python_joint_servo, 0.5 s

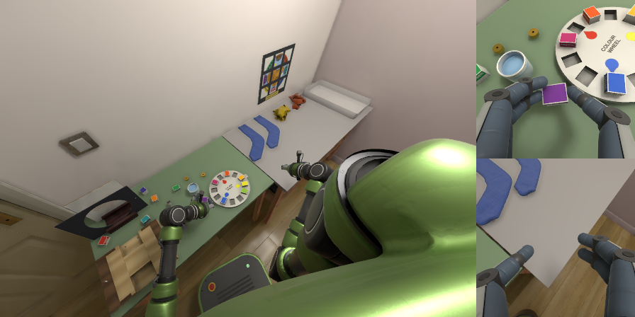R joints 54 -11 130 44 -94 61, 401 -499 942, 52 -48 -71, -51 -84 19, 60, tips 0 -39 145, 12 38 147, -12 38 147. L joints -22 -9 112 41 -78 54, 475 -23 843, 63 -31 -71, -60 -78 -20, 27, tips 0 23 144, 12 -19 145, -12 -23 146. Torso joints 612. Base. Camera 99 -33 1610, 55 -27 -79, -43 -90 0
right.servo_j([0.939, -0.187, 2.272, 0.760, -1.641, 1.059])
right.gripper.move(0.060)
right.move_thumb(0.000, -0.039, 0.145)
right.move_index(0.012, 0.038, 0.147)
right.move_middle(-0.012, 0.038, 0.147)
left.servo_j([-0.386, -0.164, 1.958, 0.716, -1.359, 0.951])
left.gripper.move(0.027)
left.move_thumb(0.000, 0.023, 0.144)
left.move_index(0.012, -0.019, 0.145)
left.move_middle(-0.012, -0.023, 0.146)
torso.move(0.612)
base.move(0.000, 0.000, 0.000)

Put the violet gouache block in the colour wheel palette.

right.servo_j([0.940, -0.188, 2.273, 0.761, -1.641, 1.059])
right.move_thumb(0.000, -0.039, 0.146)
left.servo_j([-0.584, -0.007, 1.768, 0.513, -1.078, 1.287])
left.gripper.move(0.012)
left.move_thumb(0.000, 0.020, 0.144)
left.move_middle(-0.012, -0.018, 0.145)
